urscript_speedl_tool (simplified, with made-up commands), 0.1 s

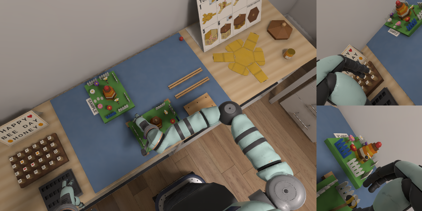R -77 991 249, -4 96 26, -64 -23 74, 38, tips 13 14 105, 20 64 106, 5 65 106. L -293 847 -46, 0 100 0, 53 0 -85, 81, tips 13 10 103, 18 -89 104, 3 -89 105. Base. Camera 1098, 0 95 32, 100 0 0

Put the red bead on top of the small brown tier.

right: speedl(in_tool([-0.030, 0.055, -0.214, 0.00, 0.00, 0.00]), a=5)
right: rq_move(135)
right: set_thumb([0.000, 0.000, 0.000])
right: set_index([0.000, 0.000, 0.000])
right: set_middle([0.000, 0.000, 0.000])
left: speedl(in_tool([0.000, 0.000, 0.000, 0.00, 0.00, 0.00]), a=5)
left: rq_move(0)
left: set_thumb([0.000, 0.000, 0.000])
left: set_index([0.000, 0.000, 0.000])
left: set_middle([0.000, 0.000, 0.000])
set_base([0.000, 0.000, 0.00])
